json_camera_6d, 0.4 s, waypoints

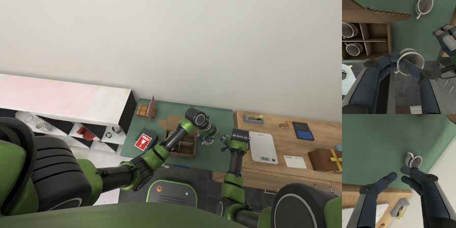R 351 177 916, -11 2 99, -48 -88 -3, 7, tips 0 -13 145, 12 12 146, -12 11 146. L 195 142 814, 7 53 85, 97 16 -18, 0, tips 0 7 144, 12 -6 146, -12 -6 146. Base. Camera 984, 0 -51 -86
{"right": {"position": [0.351, 0.177, 0.916], "rotation": [-0.870, 0.483, -0.101, -0.482, -0.875, -0.035], "gripper": 0.007, "thumb": [0.000, -0.013, 0.145], "index": [0.012, 0.012, 0.146], "middle": [-0.012, 0.011, 0.146]}, "left": {"position": [0.195, 0.142, 0.814], "rotation": [0.228, -0.835, 0.500, 0.971, 0.160, -0.175], "gripper": 0.000, "thumb": [0.000, 0.007, 0.144], "index": [0.012, -0.006, 0.146], "middle": [-0.012, -0.006, 0.146]}, "base": [0.000, 0.000, 0.000]}

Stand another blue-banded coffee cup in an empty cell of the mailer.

{"right": {"position": [0.344, 0.139, 0.929], "rotation": [-0.426, 0.897, -0.120, -0.895, -0.437, -0.093], "gripper": 0.007, "thumb": [0.000, -0.013, 0.145], "index": [0.012, 0.012, 0.146], "middle": [-0.012, 0.011, 0.146]}, "left": {"position": [0.103, 0.181, 0.861], "rotation": [0.368, -0.800, 0.474, 0.930, 0.315, -0.191], "gripper": 0.000, "thumb": [0.000, -0.009, 0.135], "index": [0.012, 0.008, 0.139], "middle": [-0.012, 0.006, 0.140]}, "base": [0.000, 0.000, 0.000]}
